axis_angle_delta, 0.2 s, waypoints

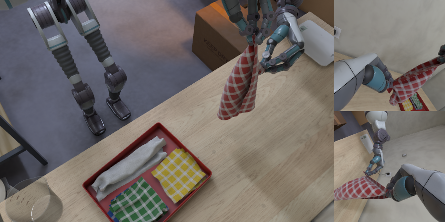R 783 215 1291, 66 -10 -74, 14 99 -1, 0, tips 21 55 153, 31 66 156, 3 61 155. L 789 328 1118, 8 -91 -41, -100 -8 -1, 0, tips 19 -53 152, 28 -63 154, 6 -66 155. Base. Camera 1067 -233 1790, -41 29 -87, 58 81 0

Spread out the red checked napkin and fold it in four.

right position: -0.1 -0.1 0.2; rotation: 0.69 0.73 0.07 0.6; thumb: 0.5 3.4 -1.6; index: -0.3 -2.8 -1.3; middle: 0.3 -1.1 -0.6
left position: 0.0 0.1 -0.2; rotation: 0.58 0.81 0.05 0.2; thumb: 0.6 -3.1 -1.4; index: 0.1 2.1 -1.0; middle: 0.1 1.2 -0.6
base: 0.0 0.0 0.0
